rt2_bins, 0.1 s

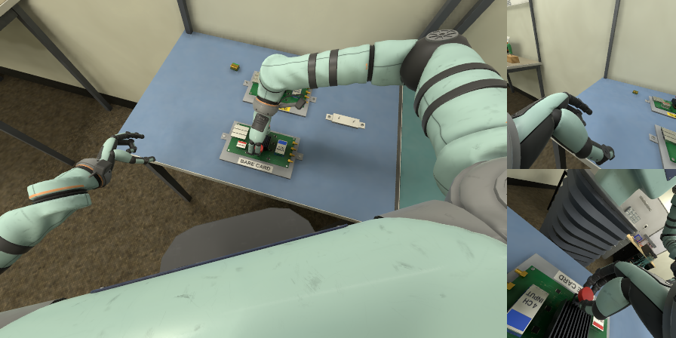R 371 -109 63, 0 -1 -100, -75 66 -1, 16, tips 11 26 104, 21 55 105, 5 54 105. L 401 183 130, 23 -73 -65, -95 -31 0, 42, tips 13 -2 104, 13 -77 105, 5 -36 62. Base. Head -14 63. Camera 87 -14 609, 37 -11 -92, -24 -97 2

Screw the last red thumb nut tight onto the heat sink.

0 127 128 128 127 128 88 251 129 127 128 128 128 128 128 128 128 128 128 128 128 128 128 122 128 128 128 128 128 128 128 128 128 128 128 128 128 128
